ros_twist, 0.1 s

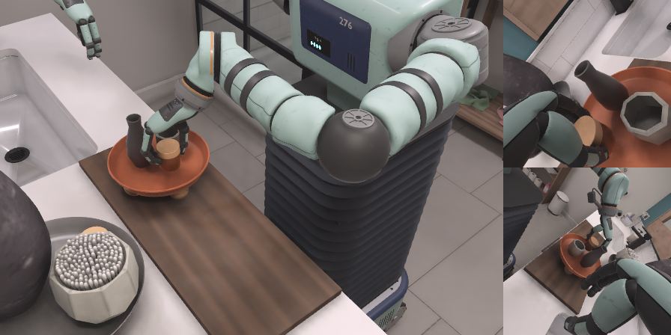R 481 -298 196, 0 0 -100, 7 100 0, 40, tips 13 13 104, 18 66 105, 3 66 105. L 477 -20 109, 0 0 -100, -98 20 0, 31, tips 13 -16 104, 18 -59 105, 3 -59 105. Base. Camera 771 604 696, -45 -58 -68, -79 61 0

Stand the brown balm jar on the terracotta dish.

right_twist: {linear: {x: -0.002, y: -0.003, z: 0.000}, angular: {x: 0.00, y: 0.00, z: 0.00}}
right_gripper: {position: 0.041}
right_thumb: {thumb_x: 0.000, thumb_y: 0.000, thumb_z: 0.000}
right_index: {index_x: 0.000, index_y: 0.000, index_z: 0.000}
right_middle: {middle_x: 0.000, middle_y: 0.000, middle_z: 0.000}
left_twist: {linear: {x: 0.001, y: -0.005, z: -0.009}, angular: {x: 0.00, y: 0.00, z: 0.00}}
left_gripper: {position: 0.016}
left_thumb: {thumb_x: 0.000, thumb_y: -0.020, thumb_z: -0.011}
left_index: {index_x: 0.001, index_y: 0.020, index_z: -0.001}
left_middle: {middle_x: 0.007, middle_y: 0.012, middle_z: -0.001}
cmd_vel: {linear: {x: 0.000, y: 0.000}, angular: {z: 0.00}}
